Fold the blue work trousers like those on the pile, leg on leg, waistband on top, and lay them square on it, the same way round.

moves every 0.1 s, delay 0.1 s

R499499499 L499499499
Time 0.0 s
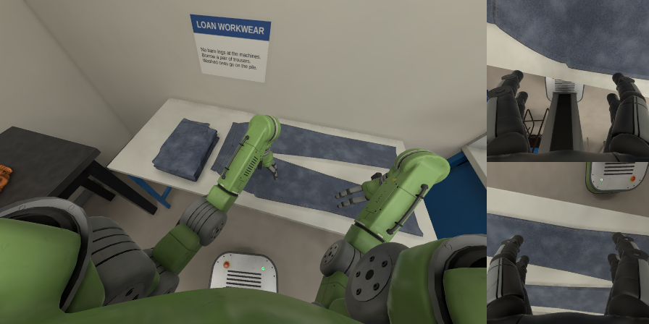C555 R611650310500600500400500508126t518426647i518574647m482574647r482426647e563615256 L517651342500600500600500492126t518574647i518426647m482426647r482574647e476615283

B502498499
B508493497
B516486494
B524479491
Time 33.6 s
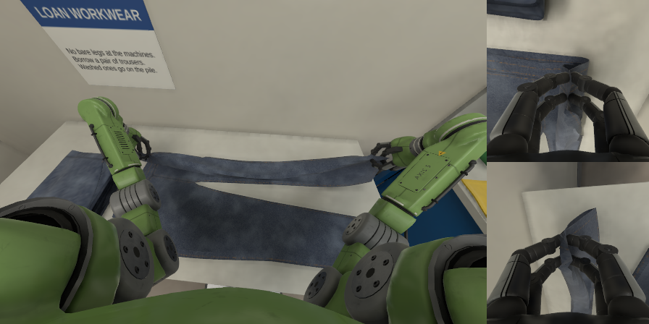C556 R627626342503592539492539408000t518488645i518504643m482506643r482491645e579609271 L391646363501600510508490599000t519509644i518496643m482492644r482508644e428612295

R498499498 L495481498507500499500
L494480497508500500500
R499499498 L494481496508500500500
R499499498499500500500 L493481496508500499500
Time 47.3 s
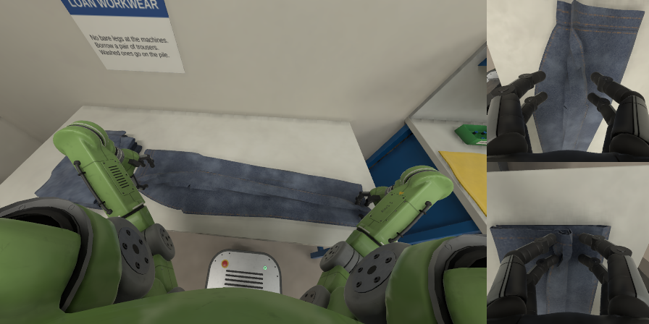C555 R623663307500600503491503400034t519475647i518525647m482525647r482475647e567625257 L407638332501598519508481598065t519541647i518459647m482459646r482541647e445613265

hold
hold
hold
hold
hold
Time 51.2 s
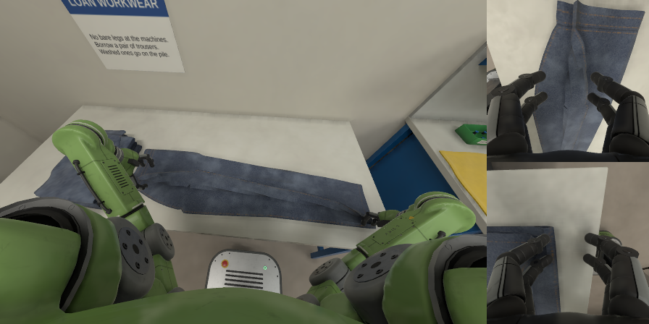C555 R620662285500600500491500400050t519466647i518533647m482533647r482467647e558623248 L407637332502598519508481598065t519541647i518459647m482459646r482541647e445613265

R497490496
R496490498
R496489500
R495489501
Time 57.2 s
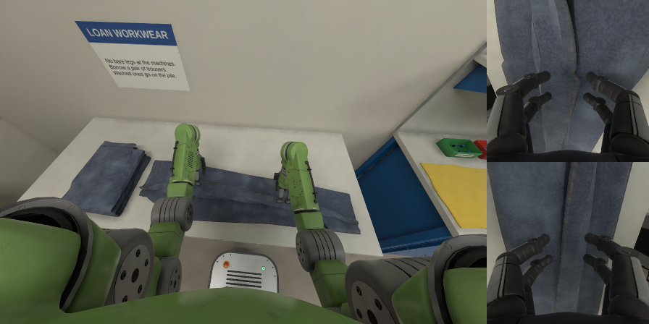C556 R546680330499598478492478403050t519466647i518533647m482533647r482467647e552624267 L447680351498597476509524597050t519533647i518467646m482466646r482533647e452621289

hold
hold
R500500499
R500501499 L500500499
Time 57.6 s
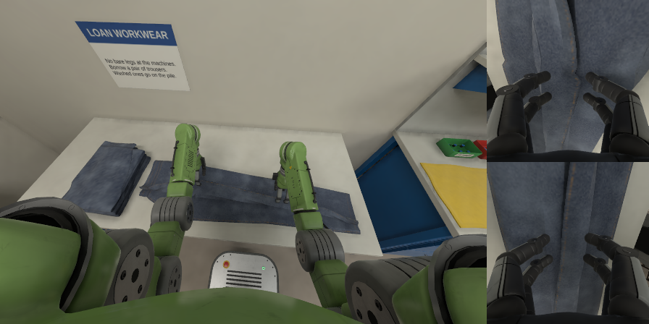C556 R545680330498598478492478403050t519466647i518533647m482533647r482467647e551624267 L446680351498597475509525596050t519533647i518467646m482466646r482533647e452621290

R500507499 L500506500
R500512499 L500512501
R500514499 L499513501
R500511499500500500500 L499511500
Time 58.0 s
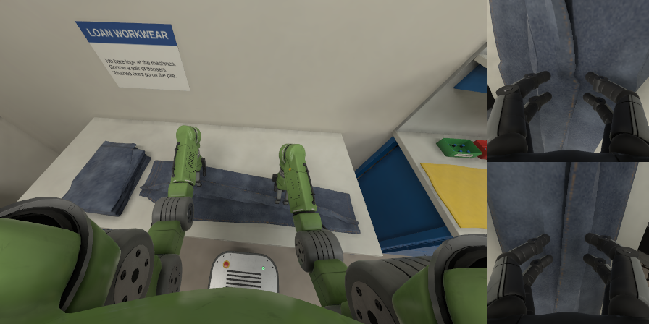C556 R545684330498598478492478403050t519466647i518533647m482533647r482467647e551626267 L446684352498597475509525596050t519533647i518467646m482466646r482533647e452623290

R500508495 L499507493
R500504490 L499504487
R500501488 L499501483
R499500489 L499499483
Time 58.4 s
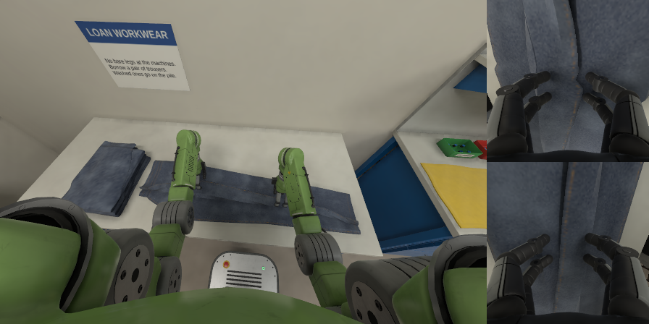C556 R545686328498597478492478403050t519466647i518533647m482533647r482467647e551627265 L446686348498597475509525596050t519533647i518467646m482466646r482533647e452625287

R499500489 L499499485
R499500489 L499500485
R500500490 L499500485
R499500490 L499500485
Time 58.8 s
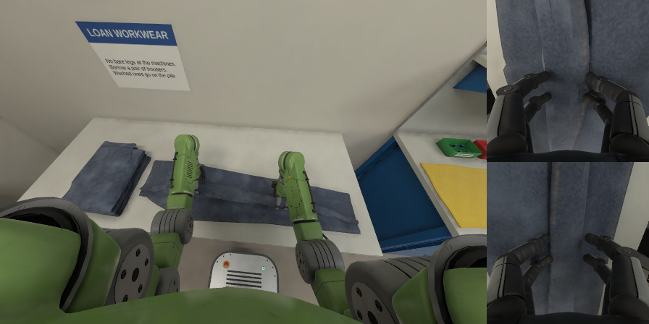C556 R545687324498598478492478403050t519466647i518533647m482533647r482467647e552628261 L445686342498597476509524597050t519533647i518467646m482466646r482533647e452626282

R499499489 L499499485
R499499488 L499499484
R500499489 L499499484
R499500489 L499500484
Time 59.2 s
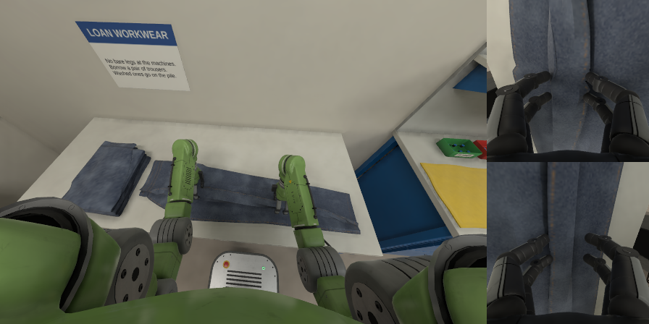C555 R544686320498598478492478403050t519466647i518533647m482533647r482467647e552628257 L445686336498597476509524597050t519533647i518467646m482466646r482533647e452627276

R499500489 L499500484
R499500489 L499500484
R500500489 L499499484
R499499490 L499500485
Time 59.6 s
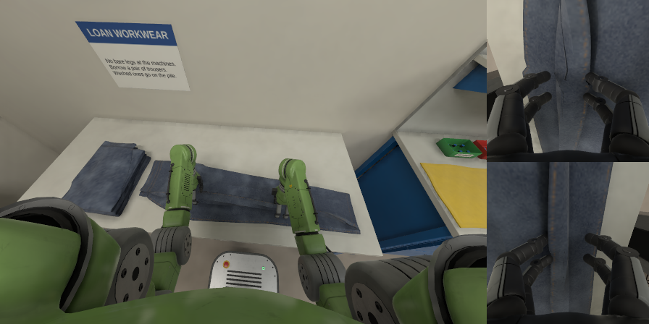C555 R544687316498598478492478403050t519466647i518533647m482533647r482467647e552628253 L444686330498597476509524597050t519533647i518467646m482466646r482533647e453627269

R499499493 L499500490
hold
hold
hold
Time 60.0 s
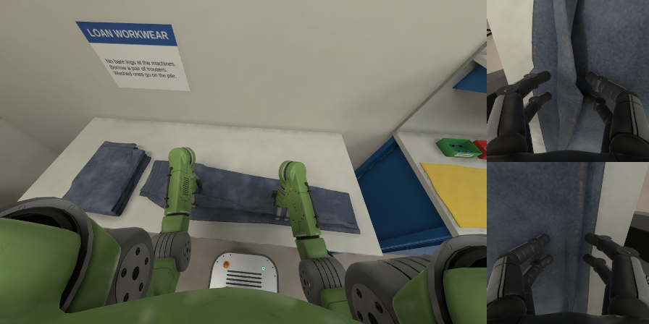C555 R544686314498598478492478403050t519466647i518533647m482533647r482467647e552628251 L444686327498597476509525597050t519533647i518467646m482466646r482533647e453627266

hold
hold
hold
hold
hold
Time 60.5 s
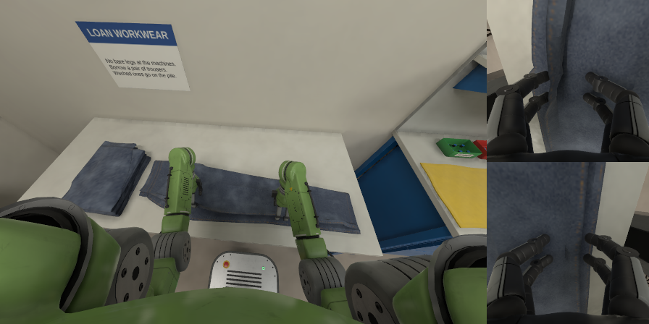C555 R544686314498598478492478403050t519466647i518533647m482533647r482467647e552628251 L444686327498597475509525596050t519533647i518467646m482466646r482533647e453627266

hold
Le500504500
hold
hold
hold
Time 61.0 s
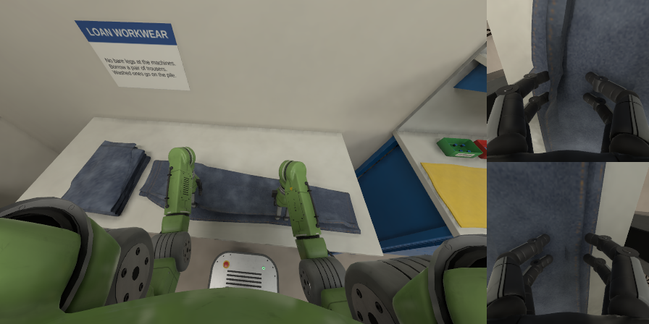C555 R544686314498597478492478403050t519466647i518533647m482533647r482467647e552628251 L444685327498597475509525596050t519533647i518467646m482466646r482533647e453627266

R510500498 L500499496
R520499497 L499499494
R525499497 L499499492
R524499496 L499500492
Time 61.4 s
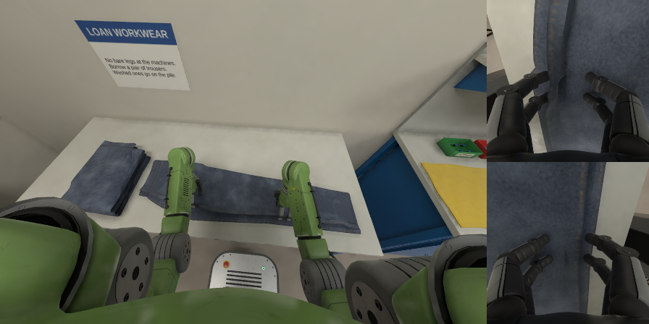C555 R548686313498598478492478403050t519466647i518533647m482533647r482467647e553628250 L444685326498597475509525596050t519533647i518467646m482466646r482533647e453627265

R524499496 L499500492
R523499496 L499500493
R523500496 L499499494
R523500496 L499500493
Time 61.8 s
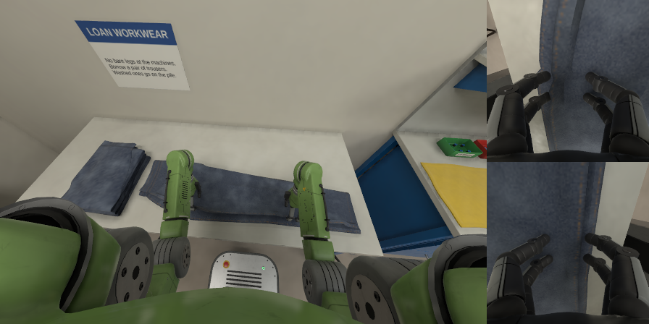C555 R557685312497598478492478403050t519466647i518533647m482533647r482467647e553627249 L443685323498597475509525597050t519533647i518467646m482466646r482533647e453627262

R523499495 L498499493
R523499495 L498499493
R500499499500500500500 L500499499
hold
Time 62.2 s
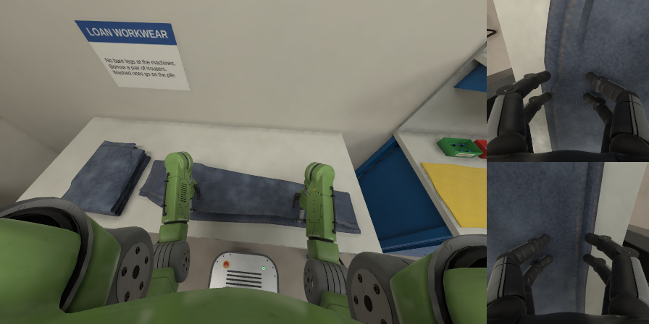C555 R567685311497598478492478403050t519466647i518533647m482533647r482467647e554626249 L443685321498597475509525597050t519533647i518467646m482466646r482533647e453627260

hold
hold
R500500499
Rm500501500
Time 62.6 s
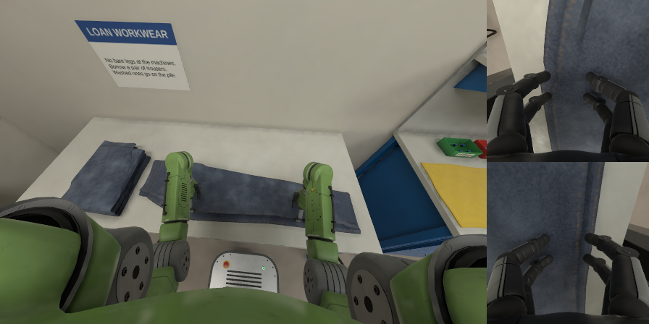C555 R565685311497597478492478403050t519466647i518533647m482533647r482467647e554626249 L443685321498597475509525596050t519533647i518467646m482466646r482533647e453627260

R504499499t500498500i500503500m500503500r500497500
R509498501t500500499i500501500m500501500r500499500 L500500499
R517497503t500495500i500506500m500506500r500494500
R524496504t500498500i500502500m500502500r500498500
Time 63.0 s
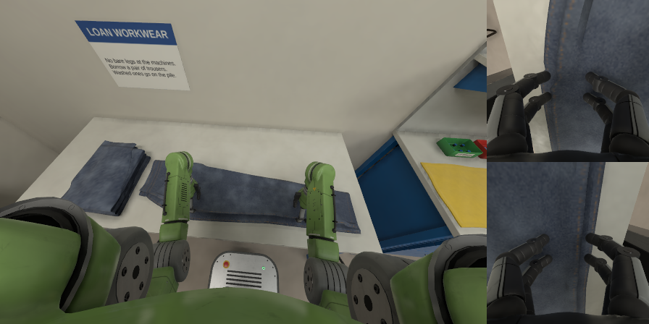C555 R567685312497597478492478403052t519466646i518534647m482534647r482466647e554626250 L443685321498597475509525596050t519533647i518467646m482466646r482533647e453627261

R528496503t500495500i500506500m500506500r500494500
R529496502t500496500i500503500m500503500r500497500
R528497500t500495500i500506500m500506500r500494500
R528498498t500496500i500503500m500503500r500497500
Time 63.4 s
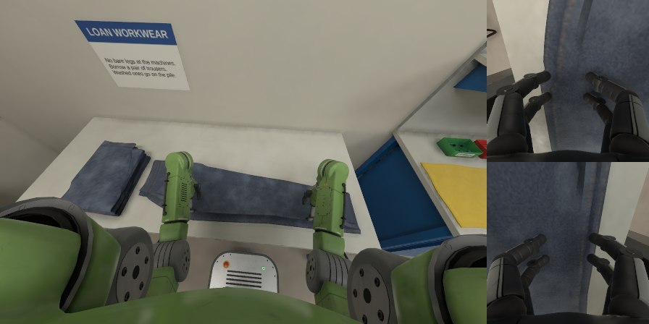C555 R579684313497597478492478403063t519460647i518539647m482539647r482461647e556624253 L443685321498597475509525596050t519533647i518467646m482466646r482533647e453627260

R528499497t500495500i500505500m500505500r500495500
R528500496i500502500m500502500r500498500
R528500496t500495500i500506500m500506500r500494500
R529500496t500497500i500501500m500501500r500499500
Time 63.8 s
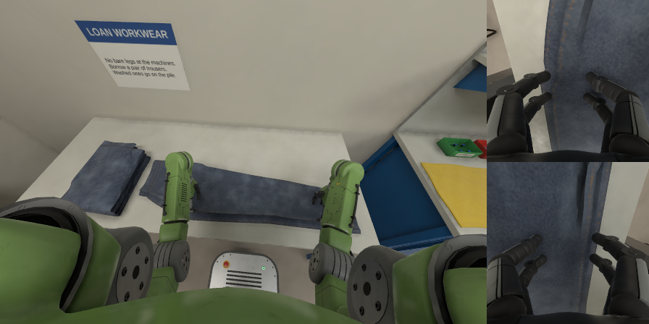C555 R590684312497597478492478403072t519455647i518543647m482543647r482457647e558624256 L443685321498597475509525596050t519533647i518467646m482466646r482533647e453627260

R529500495t500495500i500506500m500506500r500494500
R528500494t500498500i500501500m500501500r500499500
R528500494t500495500i500507500m500507500r500493500
R528501493t500498500i500501500m500501500r500499500
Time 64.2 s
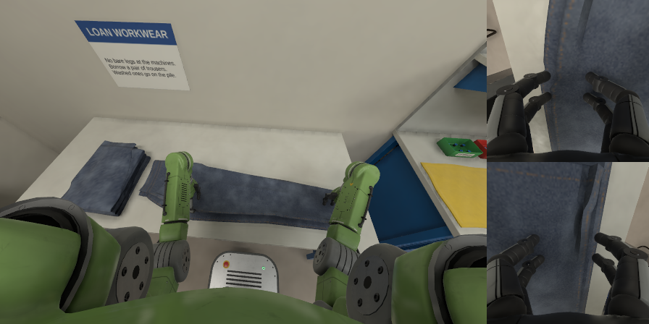C555 R602684310497597478492478403081t519451647i518547647m482547647r482453647e562623259 L443685321498597475509525596050t519533647i518467646m482466646r482533647e453627260

R525501493t500496500i500506500m500506500r500494500
R519501494t500497500
R511500496
hold
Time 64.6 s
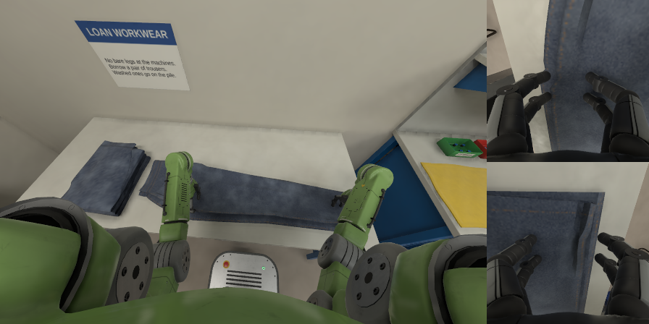C555 R612685308497597478492478403090t519446647i518553647m482553647r482447647e566623261 L443685321498597475509525596050t519533647i518467646m482466646r482533647e453627260

hold
hold
R500499499
B498500500
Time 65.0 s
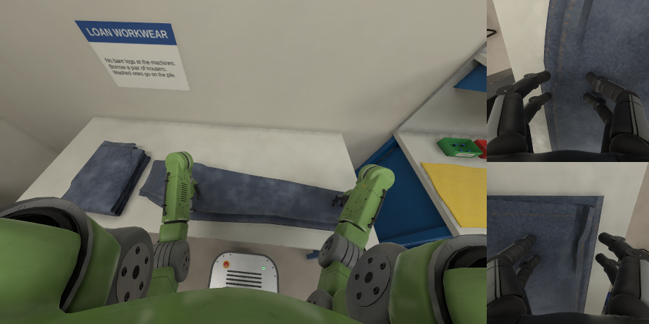C555 R612685308497597478492478403092t519446647i518553647m482554647r482447647e566623261 L443685321498597475509525596050t519533647i518467646m482466646r482533647e453627260

B489500500
B474500500
B459500500
B450500500
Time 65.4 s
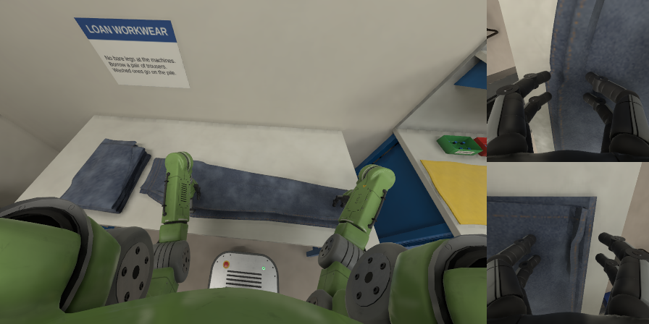C556 R612685306497597477492477403092t519446647i518553647m482554647r482446647e566623260 L443686319498597475509526596050t519533647i518467646m482466646r482533647e453627259

B449500500
B456500500
B470500500
hold
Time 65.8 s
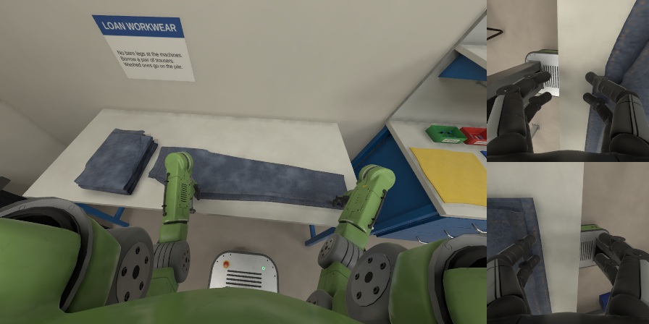C555 R612684310497598479492479403092t519446647i518553647m482554647r482446647e566623266 L443685323498597476509524597050t519533647i518467646m482466646r482533647e454628265

hold
hold
hold
hold
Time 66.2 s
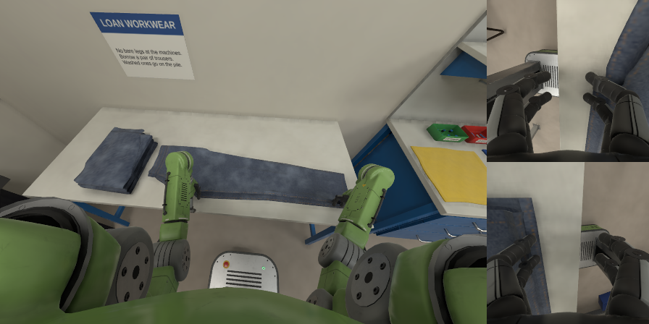C556 R612685307497597477492477403092t519446647i518553647m482554647r482446647e566623260 L443686321498597475509525596050t519533647i518467646m482466646r482533647e453627259

hold
hold
hold
hold
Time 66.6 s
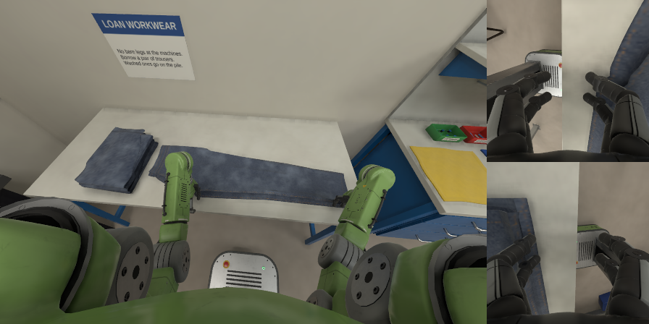C555 R612684308497598478492478403092t519446647i518554647m482554647r482446647e566623262 L443685322498597476509525597050t519533647i518467646m482466646r482533647e453627261

hold
R500499500t500501500 L499499500
R501495500501503499500 L498495500501498500500
R502492502502506499500t500502500i500499500m500499500r500502500 L496491503503495501500t500502500i500499500m500499500r500501500
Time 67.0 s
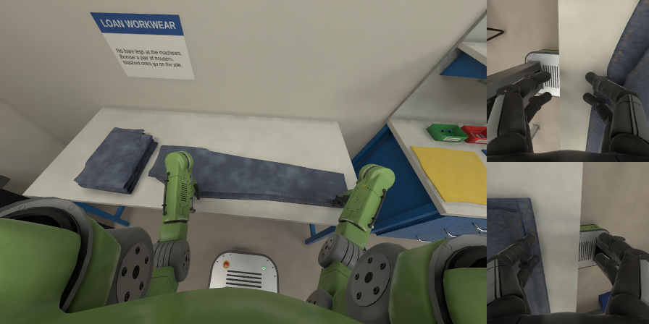C556 R612684308497597478492478403091t519446647i518554647m482554647r482446647e566623261 L443685321498597475509525596050t519533647i518467646m482466646r482533647e453627260

R503488505503510498500 L493486507504491501500
R503485509504513498500t500502500i500498500 L491482510504488501500i500498500m500498500r500502500
R504483510504515497500t500503500i500496500m500497500r500504500 L490480512505488501500
R504484510504515497500t500510500i500486500m500486500r500514500 L490481512505488502500t500502500i500498500r500502500e498492505
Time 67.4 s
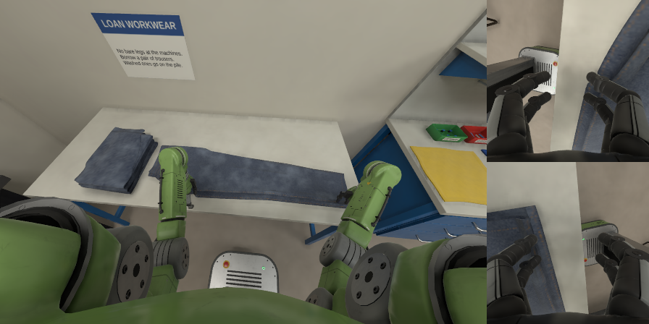C555 R614679311497598483476483405088t519448647i518552647m482553647r482447647e567622262 L440679325499598481495519598053t519535647i518466646m482465646r482534646e453626262

R504485509504515497500t500501500i500499500m500498500r500502500 L489482511505488502500i500498500e498492505
R504487509504515498500t500506500i500490500m500491500r500509500 L489483512506487501500t500502500i500498500m500498500r500502500e498493506
R504490509504514498500t500497500i500505500m500504500r500495500 L489485512506487501500i500498500r500502500e497496506
R504492510504514497500i500503500r500497500 L488486512505488502500t500502500i500498500m500497500r500502500
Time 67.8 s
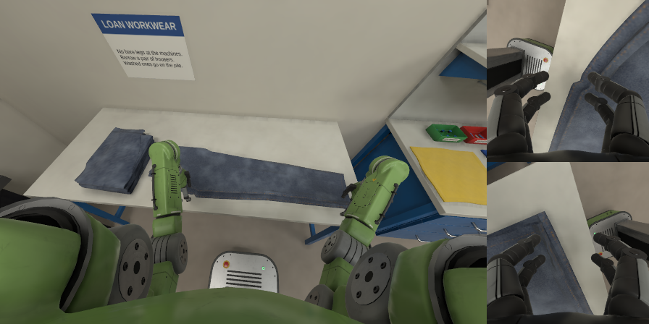C555 R616674316498599489455489411074t519454647i518544647m482545647r482456647e568622263 L436673331500599488477511597057t519537647i518464646m482464646r482536646e452624264

R503496510503515498500t500497500 L488488512504487502500r500502500
R503498511503515499500m500502499 L488489513503486501500t500502500i500498500r500502500
R504499511502514499500 L487491514502486501500
R504499511501514499500 L487491514501485501500t500502500i500498500m500498500r500502500e494494515
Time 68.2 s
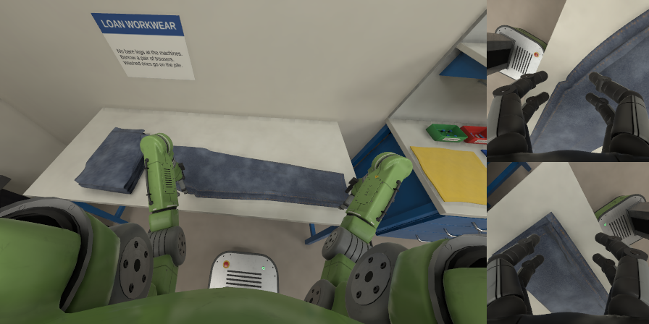C555 R617673320498600493437494422081t519451647i518548647m482549647r482452647e570623265 L431667336500600493459506591060t519538647i518462646m482462646r482538646e450623267

R503499510500514500500 L487491513501485500500e494492515
R503499510501514500500 L486491513501485500500t500502500i500498500r500502500e493492514
R504500510501514500500 L485491513501484501500e493493515
R504500511501514500500t500501500m500499500 L486490514502484501500t500502500i500498500m500498500r500502500
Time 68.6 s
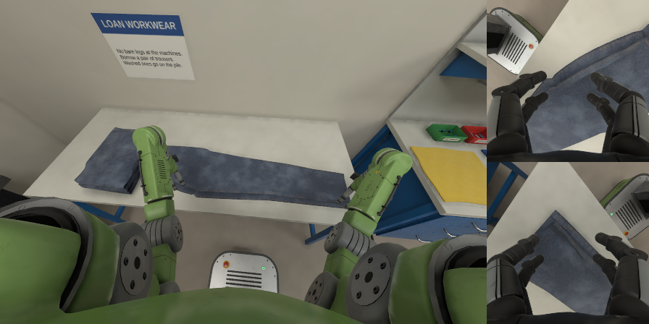C556 R619672325497600494423494437081t519451647i518549647m482549646r482452647e573623269 L425664342501600494440505580064t519540647i518460646m482460646r482540646e448620274

R503500511501514500500i500499500r500501500 L486491514502485501500
R503500511501514500500 L485492514501485501500i500498500m500498500r500502500e492493516
R503501511501514500500 L485492514501485500500t500501500e491491515
R504501511501515500500t500501500m500499500 L484493515501484500500t500502500i500498500m500498500r500502500
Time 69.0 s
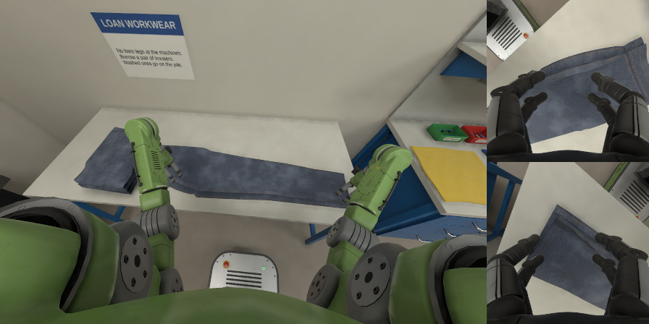C556 R621673331496600496410495456080t519452647i518548647m482548646r482452647e576624274 L419660349501600496422503562067t519542647i518459646m482459646r482542646e443616282

R503502511501515500500t500504500i500495500m500494500r500505500 L484493515502484501500
R503501511501514500500t500501500i500499500m500499500r500501500 L484493515502485501500t500502500i500498500m500498500r500502500
R503502511501514500500t500504500i500494500m500493500r500506500 L484494514501485501500
R503502511501514500500t500499500i500501500m500502500r500499500 L483495515501484501500t500502500i500498500m500498500r500502500
